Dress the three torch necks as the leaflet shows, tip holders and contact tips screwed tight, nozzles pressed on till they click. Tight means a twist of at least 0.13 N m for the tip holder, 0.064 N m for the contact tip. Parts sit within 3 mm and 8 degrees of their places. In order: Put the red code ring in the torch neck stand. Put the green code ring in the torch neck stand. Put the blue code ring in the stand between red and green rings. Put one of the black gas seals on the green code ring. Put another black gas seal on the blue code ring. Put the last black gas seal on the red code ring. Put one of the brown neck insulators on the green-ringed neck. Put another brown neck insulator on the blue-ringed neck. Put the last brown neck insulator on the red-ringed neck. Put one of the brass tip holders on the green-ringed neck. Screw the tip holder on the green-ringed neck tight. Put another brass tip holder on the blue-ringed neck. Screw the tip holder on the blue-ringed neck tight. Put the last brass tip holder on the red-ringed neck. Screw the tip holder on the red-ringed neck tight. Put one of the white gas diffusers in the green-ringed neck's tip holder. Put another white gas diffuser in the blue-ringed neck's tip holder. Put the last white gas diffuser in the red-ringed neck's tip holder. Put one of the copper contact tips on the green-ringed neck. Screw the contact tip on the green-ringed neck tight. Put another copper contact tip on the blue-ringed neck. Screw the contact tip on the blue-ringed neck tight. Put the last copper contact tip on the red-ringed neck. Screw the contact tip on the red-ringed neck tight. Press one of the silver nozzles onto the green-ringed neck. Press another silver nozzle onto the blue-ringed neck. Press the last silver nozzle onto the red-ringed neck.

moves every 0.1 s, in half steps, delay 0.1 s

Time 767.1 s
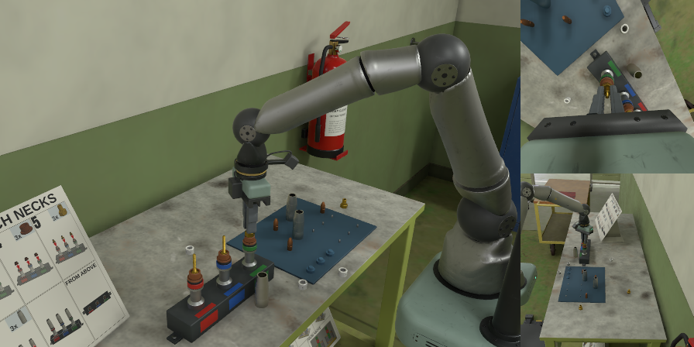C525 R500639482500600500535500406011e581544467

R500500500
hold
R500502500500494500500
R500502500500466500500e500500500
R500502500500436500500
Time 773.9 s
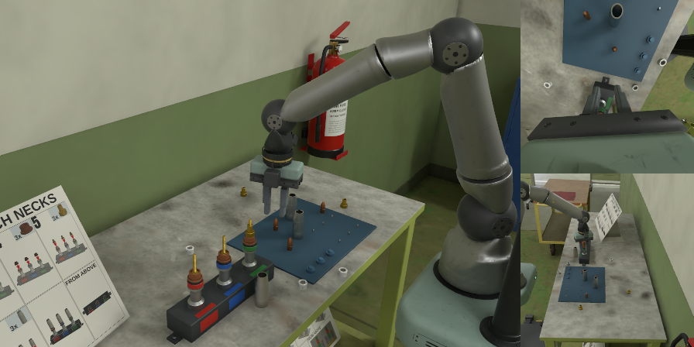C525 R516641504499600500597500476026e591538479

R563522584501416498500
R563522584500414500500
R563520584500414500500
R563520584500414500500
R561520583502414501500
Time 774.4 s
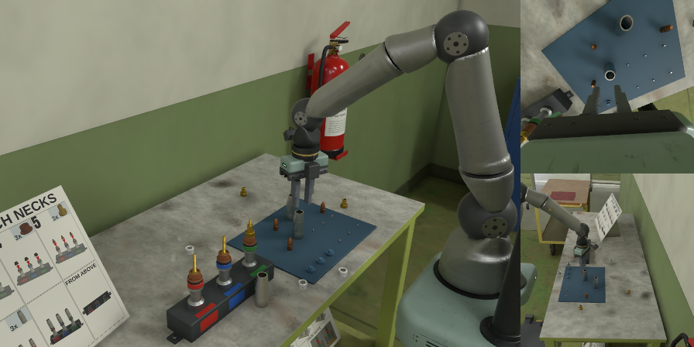C525 R533647527500600499584500555026e597536489

R561520583502414501500
R563522584501416498500
R563522584501416498500e495508534
R562520586502414501500e496508537
R560520585502414501500
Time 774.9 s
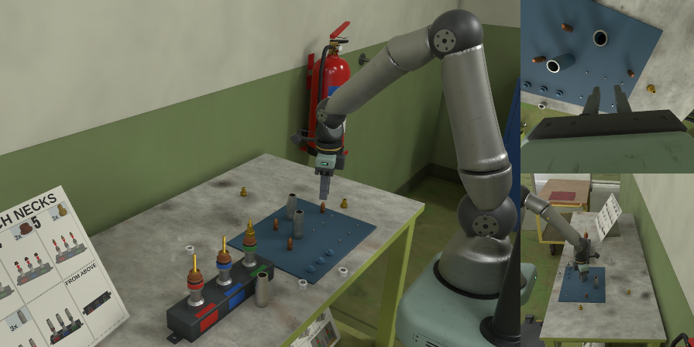C525 R551653551500600499517501599026e598537499

R563522584501414498500
R558530578501420498500
R551538568502430501500
R532540542502456501500
R513536519500480500500
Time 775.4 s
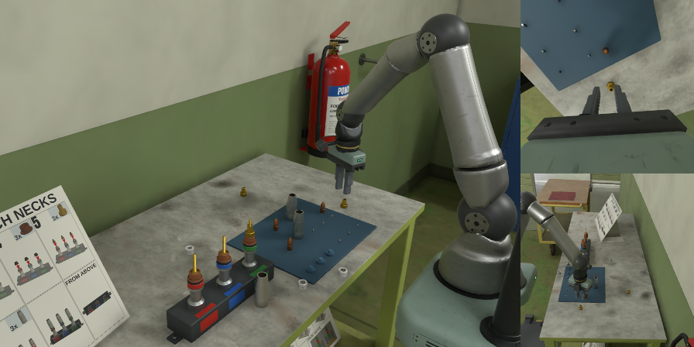C525 R567661573500600500444500583026e598541513

R501522504
hold
R501500498
hold
R500502500
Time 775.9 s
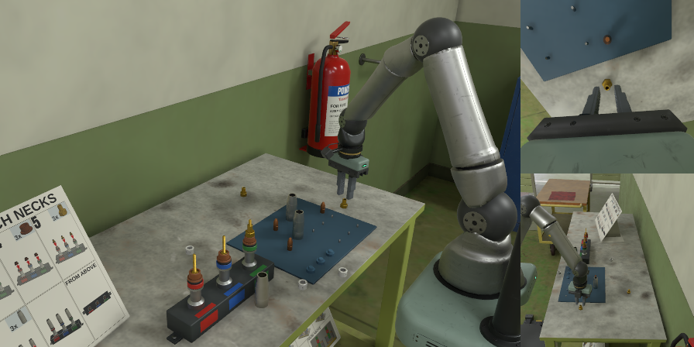C525 R569666575500600500437500577026e596543517

R500510500
R500520500
R500524500
R500522500
R500514500
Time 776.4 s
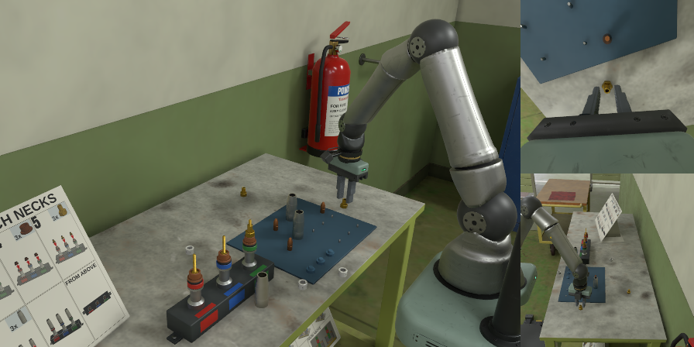C525 R569669575500600500437500577026e595545519

R500506500
hold
hold
R498500499500500500474
hold
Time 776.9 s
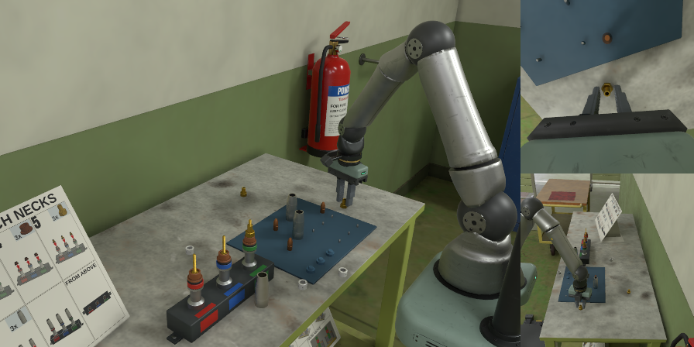C525 R569671575500600500437500577026e594545520

R500500500
hold
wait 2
R499484497
R494466492500496500500
R477454469500482500500
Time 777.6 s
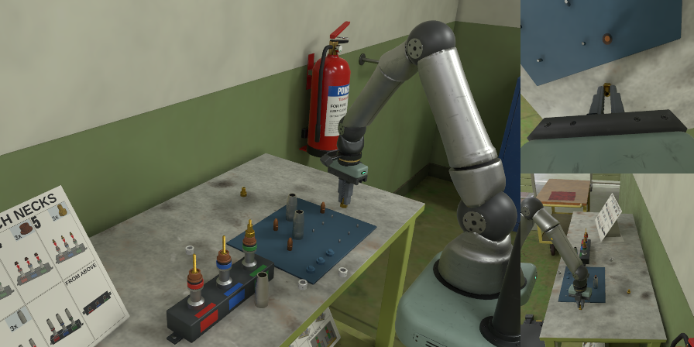C525 R568670575500600500437500577011e595545520

R459450446500468500500
R449454430500460500500
R445462425500458500500
R443466424500456500500
R442468422500456500500
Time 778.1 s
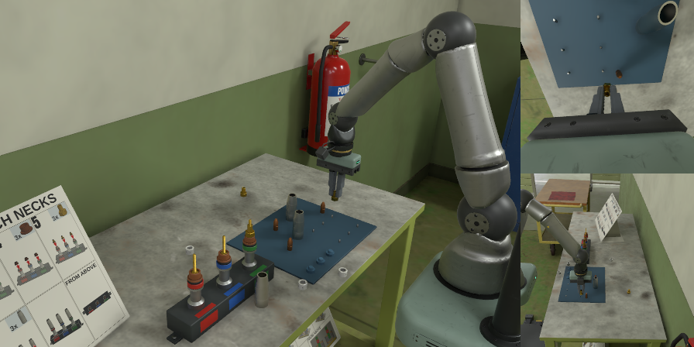C525 R557658560500600500417500556011e600539507

R442468422498456499500
R442466422498456499500
R443466424500456500500
R444466422499456502500
R442466422499456502500
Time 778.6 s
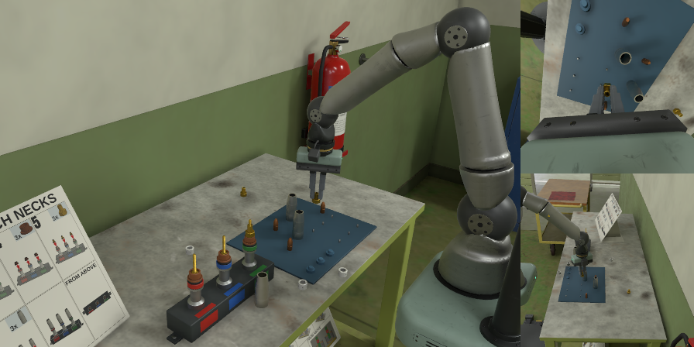C525 R541648538500600500401500516011e602536498

R442466422498456499500
R441468423498456499500
R441468423500456500500
R442466422500454500500
R442466422500454500500
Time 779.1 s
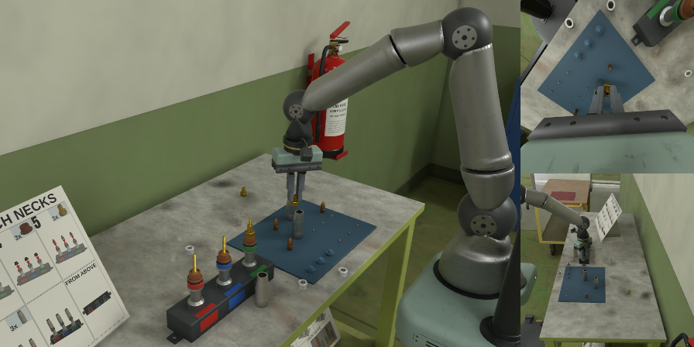C525 R525639517500600500404500473011e600536494

R441468423499456502500e475506485
R442468422499456502500
R442466422498456499500
R443466424498456499500
R443468424500456500500
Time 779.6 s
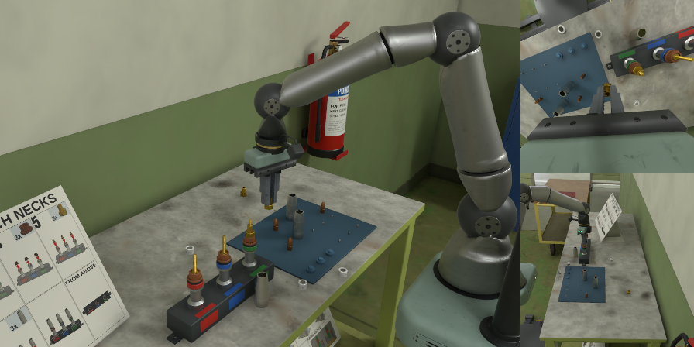C525 R509629495500600500424500435011e593538491

R442468422500456500500
R442468422500456500500
R445472425499458502500
R451498433499462502500
R461526447500470500500
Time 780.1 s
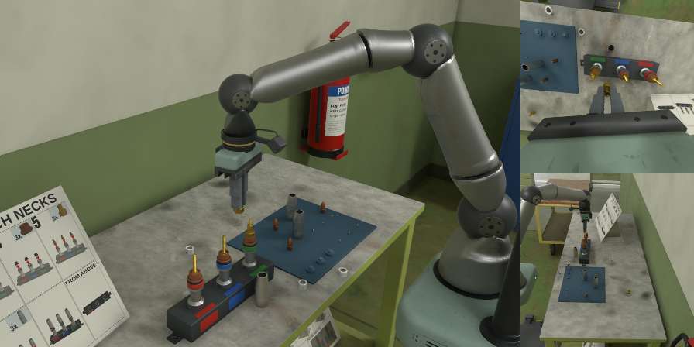C525 R493620473500600500458500409011e580543488

R477538469500482500500
R491534489
R498520499
hold
R500500500
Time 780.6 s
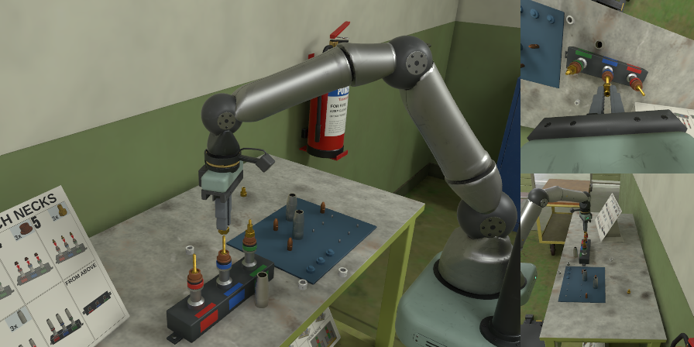C525 R487628466500600500473500404011e572548487

hold
R500502500
R500504500
R501508498
R501512498
R502520501
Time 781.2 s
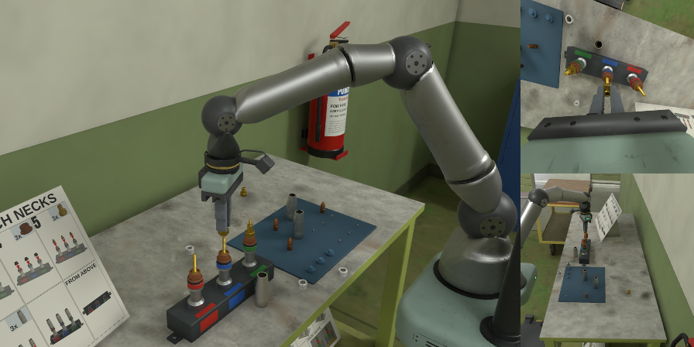C525 R487629466500600500472500404011e572548487

R502534501
R500544500
R500538500
R500524500
R500512500
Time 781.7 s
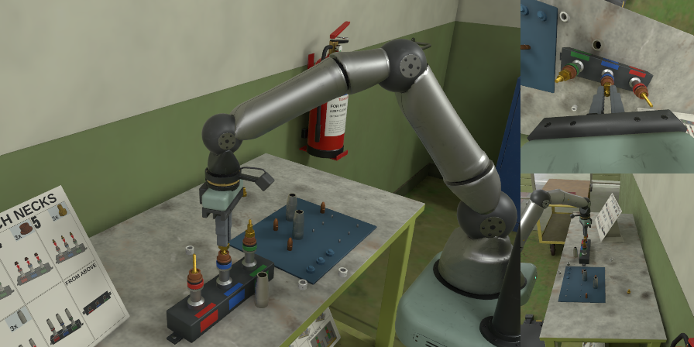C525 R487638466500600500472500404011e570550487

hold
hold
R500504500500532500500
R500504500500568500500e503496478
R500504500500592500500
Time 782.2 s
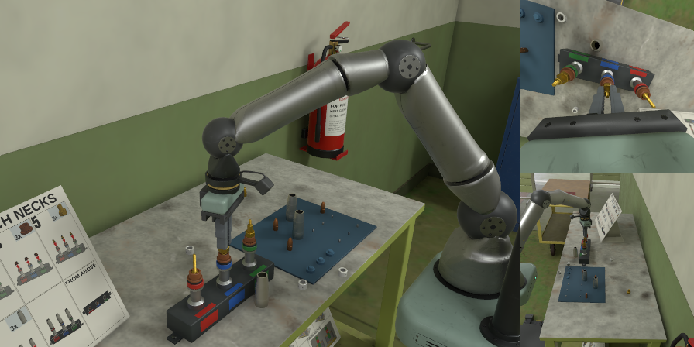C525 R487639466500600500463500407011e570550487

R500504500500604500500
R500504500500610500500
R500502500500612500500
R500502500500612500500
R500502500500612500500
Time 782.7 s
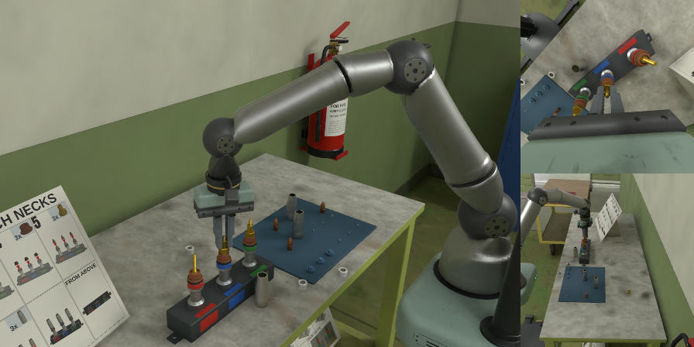C525 R487639465500600500402500478011e571549480

R500502500500612500500
R500502500500610500500e502502469
R500502500500612500500
R500502500500612500500
R500502500500610500500
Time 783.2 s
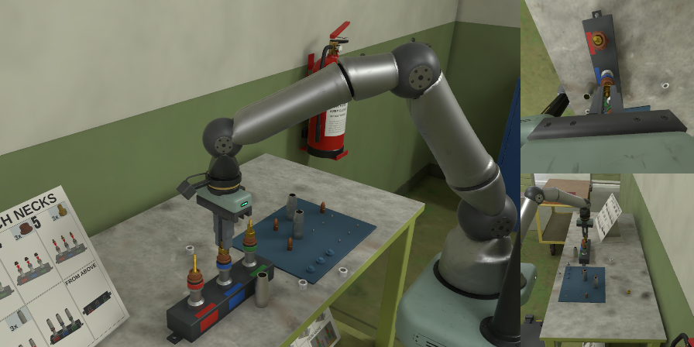C525 R487639465500600500435500576011e572549473

R500502500500610500500
R500502500500610500500
R500502500500610500500
R498502499500612500500
R498502499500610500500
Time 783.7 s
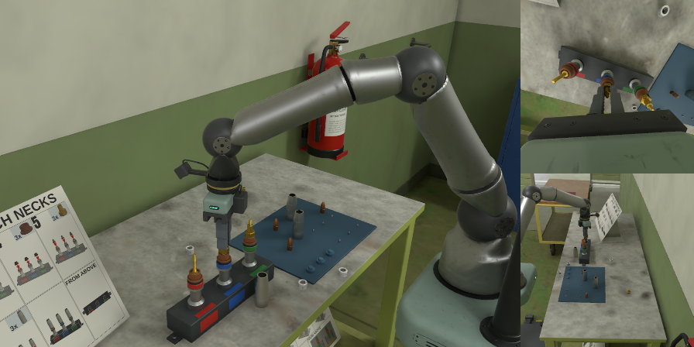C525 R487639466500600500535500594011e572549467

R500502500500610500500e500506468
R500502500500612500500
R500502500500610500500
R498502499500610500500
R498502499500610500500
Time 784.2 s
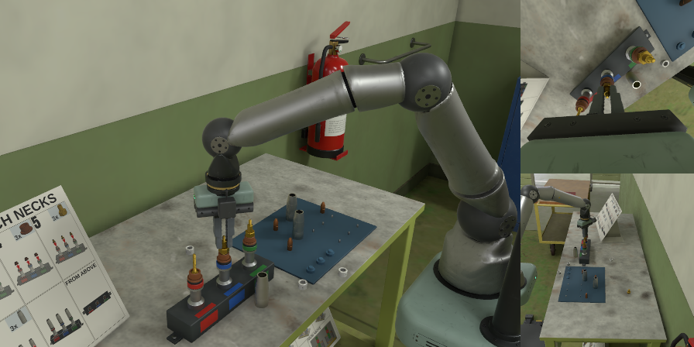C525 R487639466500600500599500515011e572551460

R500502500500608500500
R500502500500596500500e500512468
R498502499500578500500
R498502499500546500500
hold
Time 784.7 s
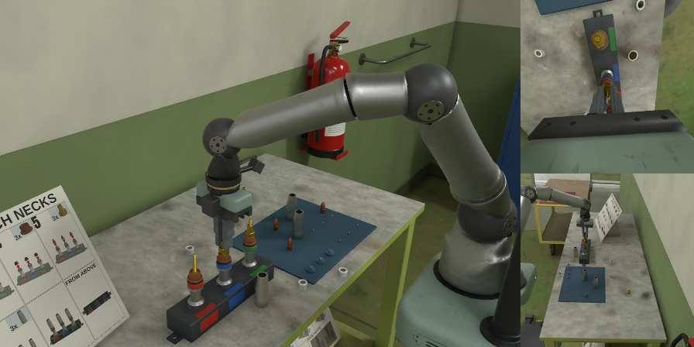C525 R487639466500600500570500429011e572554452

hold
hold
R500500500500500500500
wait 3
R500500500500500500514
hold
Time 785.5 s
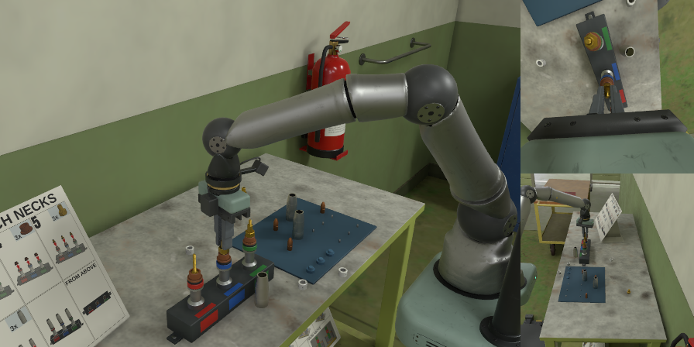C525 R487639466500600500565500424011e572554452

hold
hold
R500500500500486500500
R500500500500456500500
R499502502500426500500
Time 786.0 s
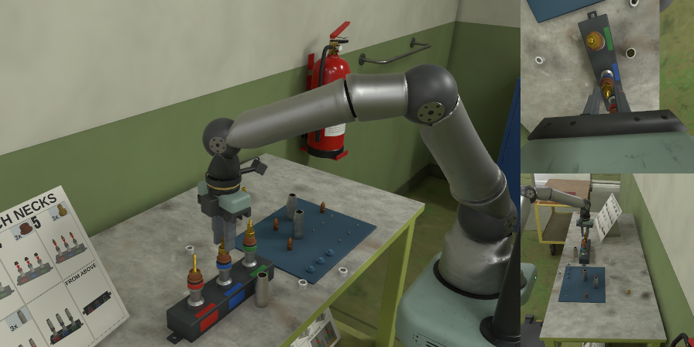C525 R487639465500600500571500430025e572554452

R499502502500404500500
R500500500500394500500
R500498500500392500500
R500500500500390500500
R498500499500390500500
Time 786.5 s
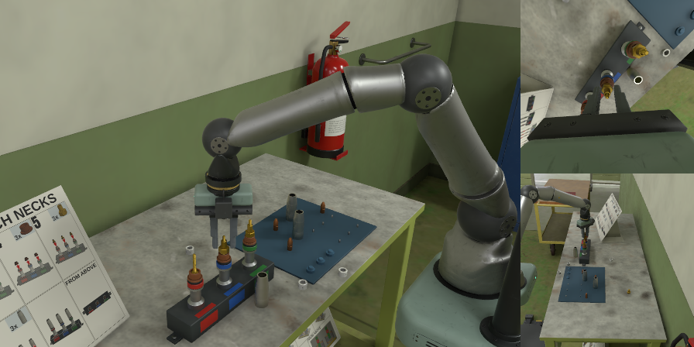C525 R487639466500600500598500518025e572551459

R500498500500390500500e500496519
R500500500500390500500
R501500498500390500500
R500500500500390500500
R502500501500390500500
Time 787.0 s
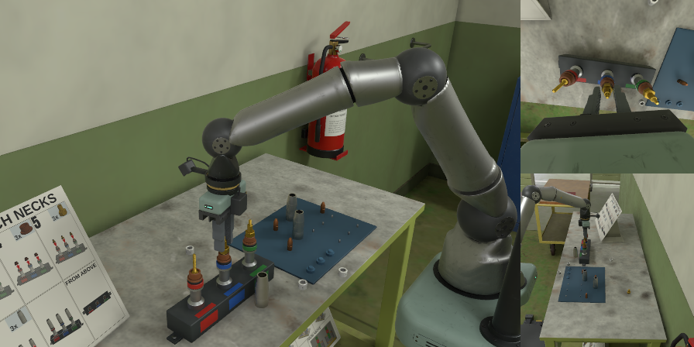C525 R487639466500600500532500595025e572550466

R500500500500390500500
R500500500500388500500
R500500500500390500500
R500500500500390500500
R500500500500390500500e497500516
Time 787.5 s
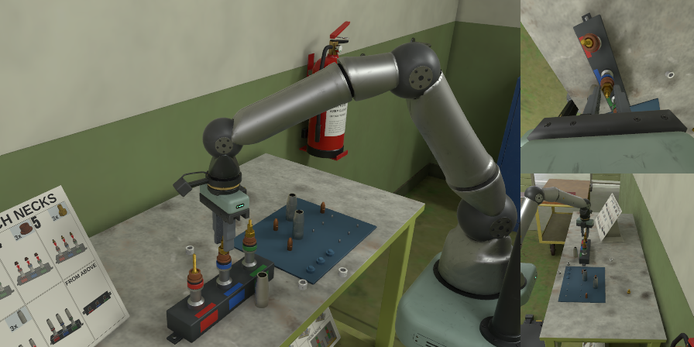C525 R487639466500600500432500573025e572549474

R500500500500390500500
R501500498500390500500
R499500502500390500500
R500500500500390500500
R500500500500396500500
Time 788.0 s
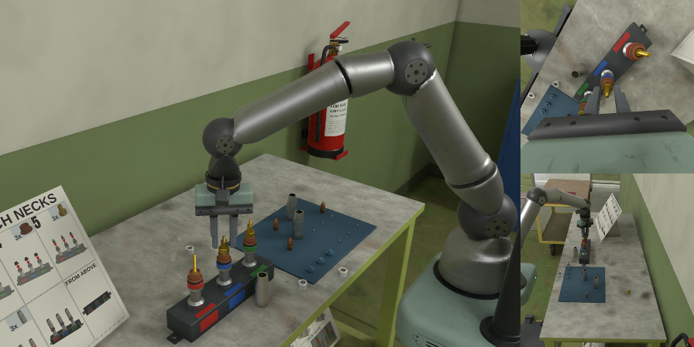C525 R487639466500600500403500476025e571549480

R500500500500408500500
R500500500500430500500
R500500500500460500500
R500500500500484500476
hold
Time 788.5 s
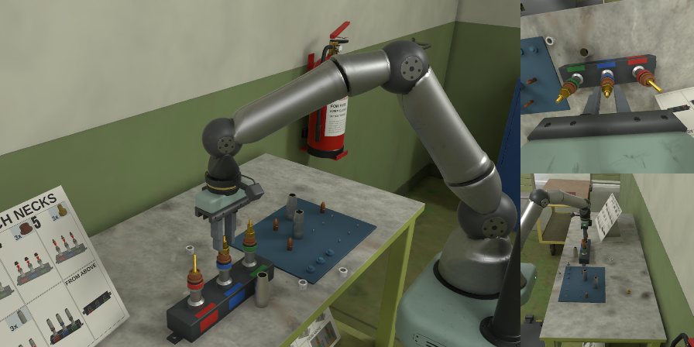C525 R487639466500600500437500422022e570550485

hold
hold
R500500500500512500500
R500500500500542500500
R500500500500572500500
R500500500500592500500e504496474
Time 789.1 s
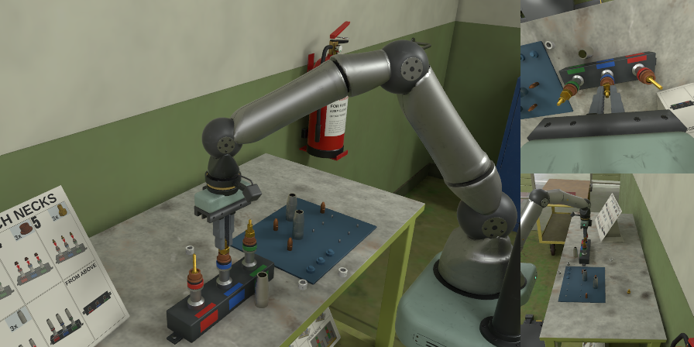C525 R487639466500600500427500432011e570550484

R500500500500602500500
R500500500502606501500
R500500500500606500500
R500500500500606500500
R500500500500606500500
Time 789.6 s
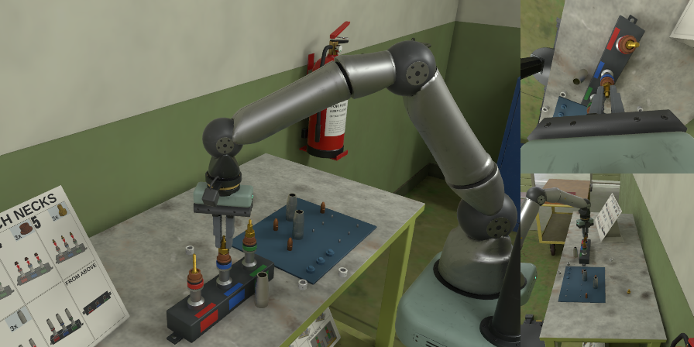C525 R487639466500600500402500521011e571549478

R500500500500608500500
R498500499500608500500
R498500499500606500500e501502471
R498500499500606500500
R498500499500608500500
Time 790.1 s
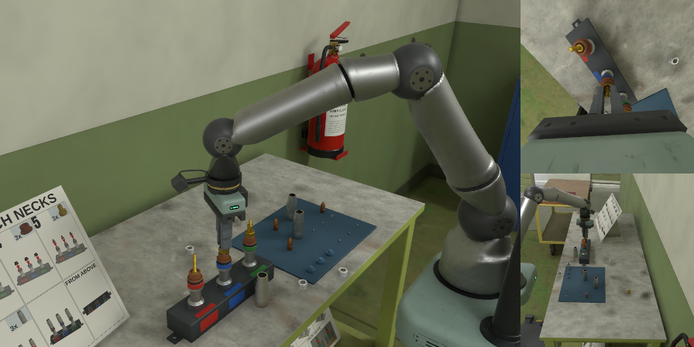C525 R487639466500600500468500595011e572549471

R498500499500608500500
R497500501500606500500
R497500501500606500500
R499500502500608500500
R499500502502608501500
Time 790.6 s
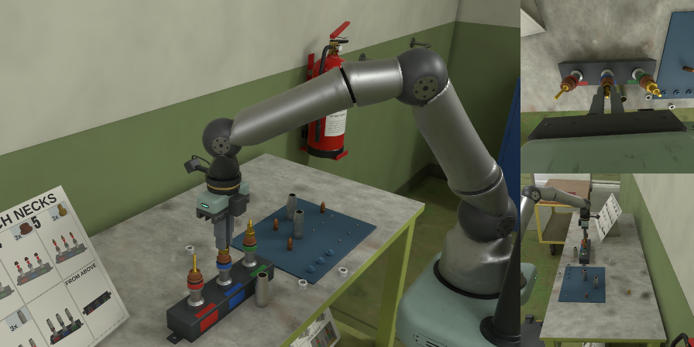C525 R487639465500600500565500576011e572550465

R499500502502608501500e503508467
R499500502500606500500
R499500502500606500500
R499500502500608500500
R499500502502608501500
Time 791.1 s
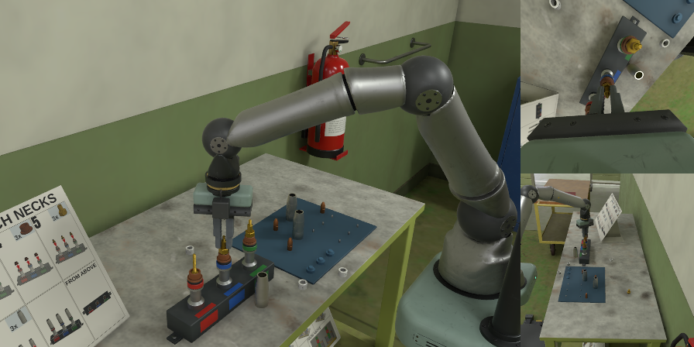C525 R487639465500600500599500483011e572552457

R499500502502600501500
R499500502500588500500e499512470
R499500502500566500500
R500500500502534501500
hold
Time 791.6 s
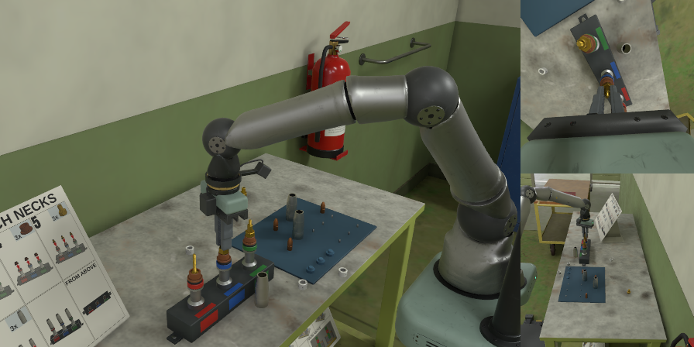C525 R487639465500600500550500414011e572554450

hold
hold
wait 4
R500500500500500500514
hold
hold
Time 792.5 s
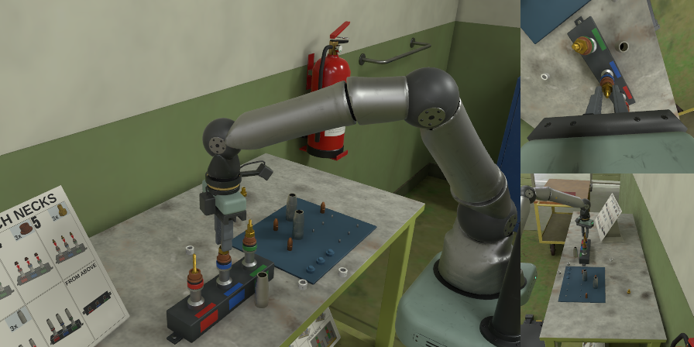C525 R487639465500600500547500412025e572555450

hold
R500500500500488500500
R500500500500458500500
R500500500500430500500
R500500500500408500500
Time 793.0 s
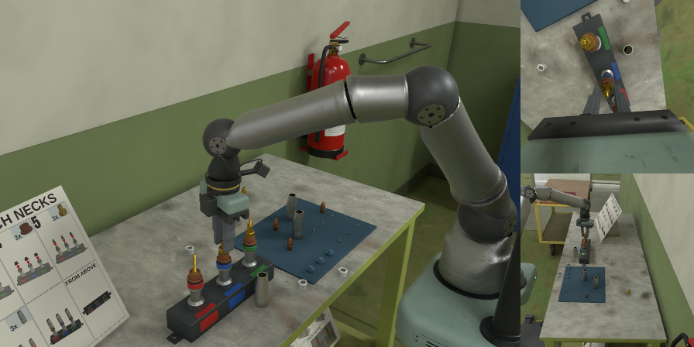C525 R487639465500600500565500424025e572554451

R500500500500396500500
R500500500501394498500
R500498500500394500500
R500500500500394500500
R500500500500392500500
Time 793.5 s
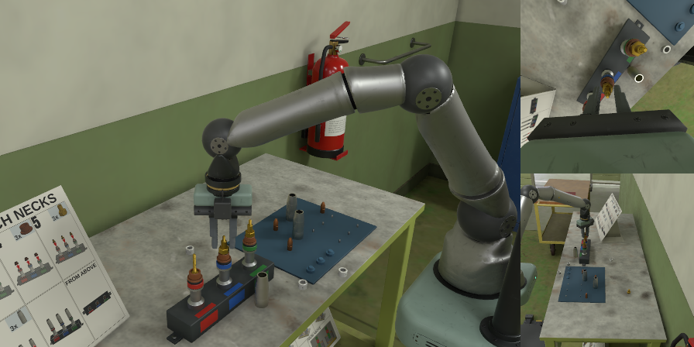C525 R487639465500600500599500513025e572551459

R499500497500392500500e497496520
R500500500500392500500
R500500500500394500500
R499500502501394498500
R500500500501392498500
